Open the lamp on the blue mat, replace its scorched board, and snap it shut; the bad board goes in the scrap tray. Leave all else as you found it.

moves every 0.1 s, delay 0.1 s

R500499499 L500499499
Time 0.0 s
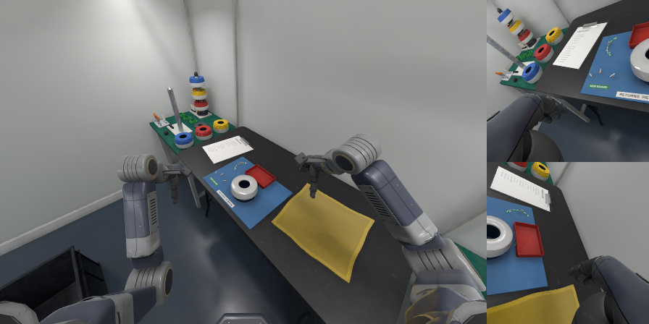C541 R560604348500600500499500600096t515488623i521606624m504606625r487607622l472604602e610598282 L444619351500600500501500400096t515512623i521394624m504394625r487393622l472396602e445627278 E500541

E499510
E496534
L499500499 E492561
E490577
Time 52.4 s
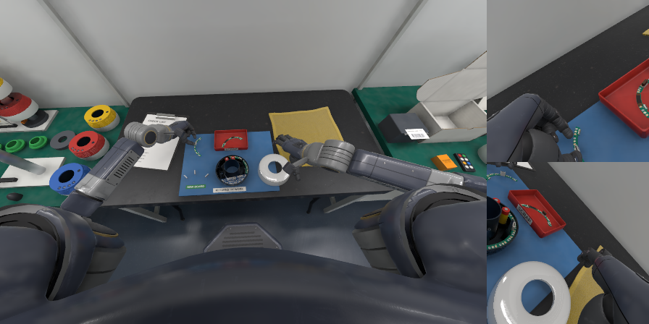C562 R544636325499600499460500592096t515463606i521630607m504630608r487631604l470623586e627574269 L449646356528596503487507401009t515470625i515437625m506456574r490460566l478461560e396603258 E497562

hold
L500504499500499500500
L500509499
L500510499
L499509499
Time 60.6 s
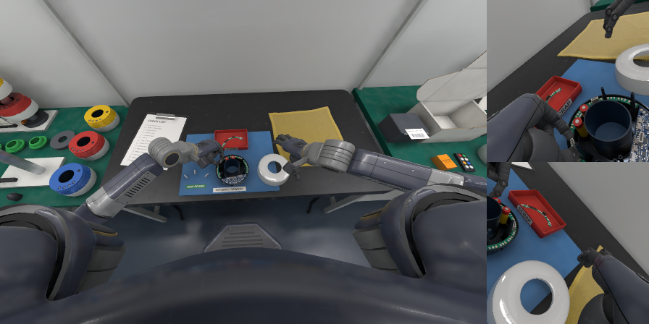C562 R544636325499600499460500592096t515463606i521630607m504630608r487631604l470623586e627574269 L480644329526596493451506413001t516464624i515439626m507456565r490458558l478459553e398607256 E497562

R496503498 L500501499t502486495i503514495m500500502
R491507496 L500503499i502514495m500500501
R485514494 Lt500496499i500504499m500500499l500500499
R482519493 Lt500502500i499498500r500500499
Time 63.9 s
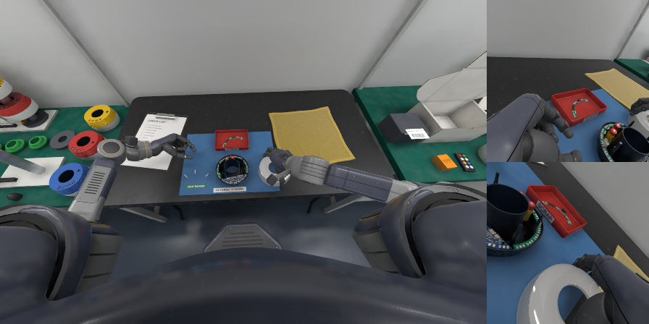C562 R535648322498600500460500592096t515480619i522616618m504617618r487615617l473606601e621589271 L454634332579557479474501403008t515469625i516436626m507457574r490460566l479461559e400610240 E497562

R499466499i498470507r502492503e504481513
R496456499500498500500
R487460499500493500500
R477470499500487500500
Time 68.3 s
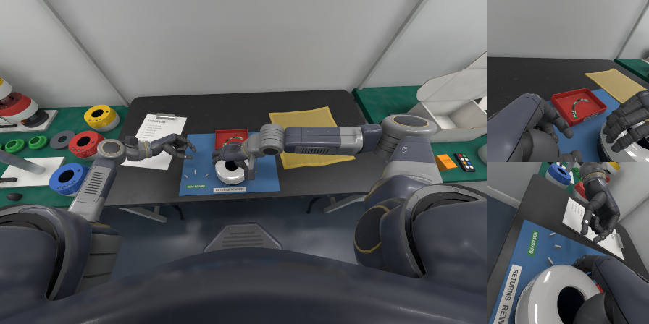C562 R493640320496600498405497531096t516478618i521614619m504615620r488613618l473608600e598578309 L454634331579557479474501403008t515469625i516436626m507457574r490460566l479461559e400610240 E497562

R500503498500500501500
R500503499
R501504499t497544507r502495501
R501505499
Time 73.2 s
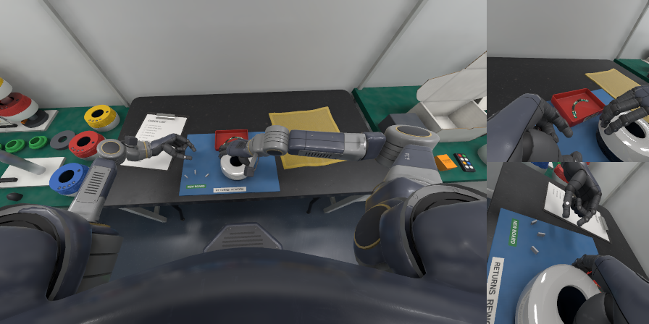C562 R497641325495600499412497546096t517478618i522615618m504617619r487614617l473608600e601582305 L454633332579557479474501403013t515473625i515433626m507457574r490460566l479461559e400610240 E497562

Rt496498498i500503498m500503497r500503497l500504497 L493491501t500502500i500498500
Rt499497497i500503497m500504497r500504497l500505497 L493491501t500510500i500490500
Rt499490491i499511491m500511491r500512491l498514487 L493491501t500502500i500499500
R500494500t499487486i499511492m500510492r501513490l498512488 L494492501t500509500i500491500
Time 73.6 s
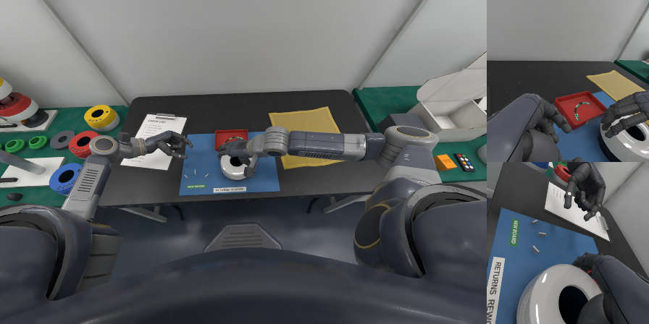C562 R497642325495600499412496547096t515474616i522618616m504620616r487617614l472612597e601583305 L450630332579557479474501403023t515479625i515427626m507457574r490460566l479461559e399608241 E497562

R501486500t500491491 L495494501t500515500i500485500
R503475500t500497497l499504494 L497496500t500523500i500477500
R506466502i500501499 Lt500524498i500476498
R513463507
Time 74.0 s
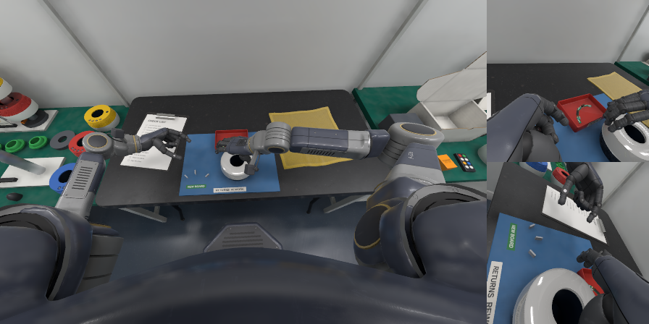C562 R498636325495600499412496547096t514463605i521629608m504630608r488630605l470624585e602579305 L448627333579557479474501403048t515496625i515409626m507457574r490460566l479461559e397607241 E497562

R519464511t500501501e516470496
R522467513
R522471513l499502497
R517480510
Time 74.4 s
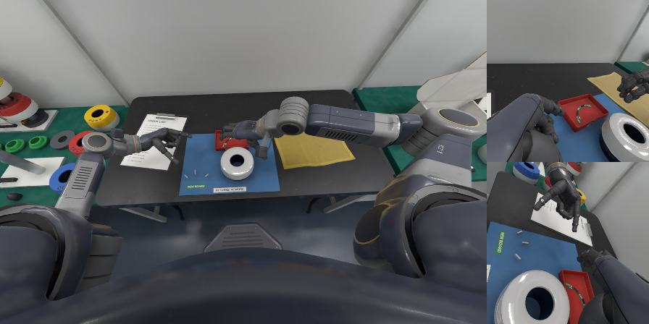C562 R505620330495600499412496546096t515464606i522630607m504630608r488630605l470623586e608568304 L448627333579557479474501403071t515511623i515394624m507457574r490460566l479461559e397607241 E497562

R510488505
R504494502
hold
hold
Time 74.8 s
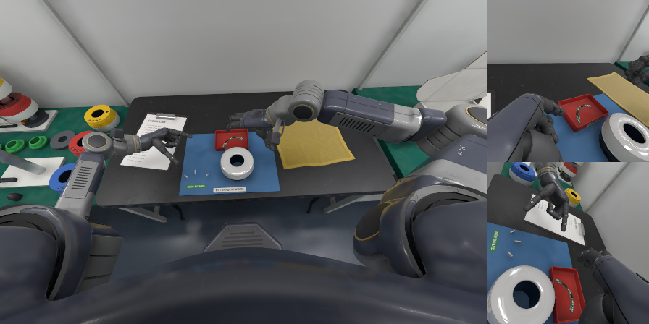C562 R510614333495600499412496546096t515464606i522630607m504630608r488630604l470623586e611564301 L448627333579557479474501403071t515512623i515394624m507457574r490460566l479461559e397607241 E497562

hold
hold
hold
L501500499
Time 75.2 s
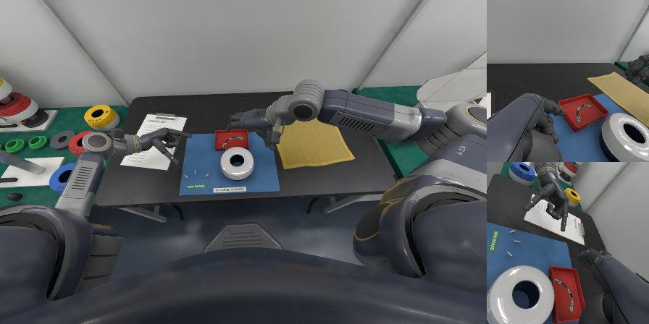C562 R510614333495600499412496547096t515464606i522630607m504630608r488630605l470623586e611564301 L448627333579557479474501403071t515512623i515394624m507457574r490460566l479461559e397607241 E497562

hold
hold
R501499499
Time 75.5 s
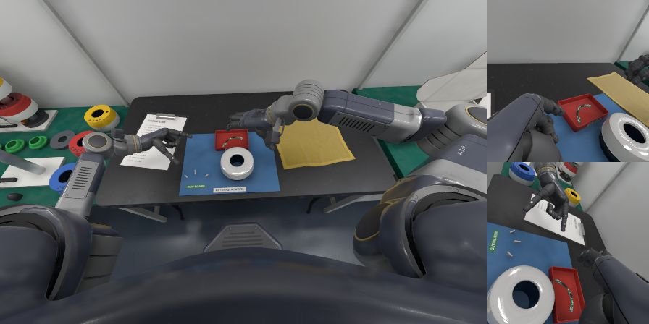C562 R510614333495600499412496547096t515464606i522630607m504630608r488630605l470623586e611564301 L448628333579557479474501403071t515512623i515394624m507457574r490460566l479461559e397607241 E497562

hold
hold
hold
hold
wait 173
done
